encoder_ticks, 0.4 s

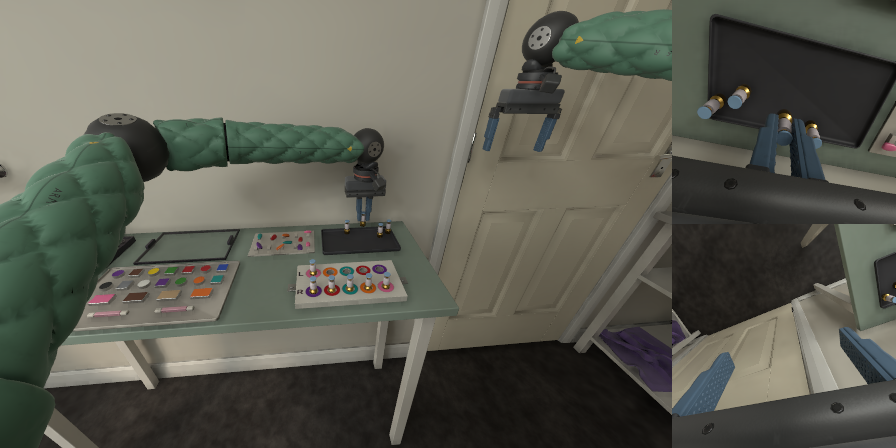R joints 129 50 -113 89 -66 99 -145, 801 -383 297, 0 0 -100, 0 100 0, 110. L joints 106 21 -102 88 -75 84 -107, 830 -34 78, 0 0 -100, -15 99 0, 14. Torso joints 449. Camera 154 3 433, 87 6 -50, 7 -100 0
3517,2620,764,3057,1292,3169,402,110,3255,2288,883,3047,1191,2999,835,14,449

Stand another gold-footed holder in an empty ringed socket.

3517,2619,764,3056,1292,3169,401,110,3285,2378,879,3229,1190,2986,922,9,449
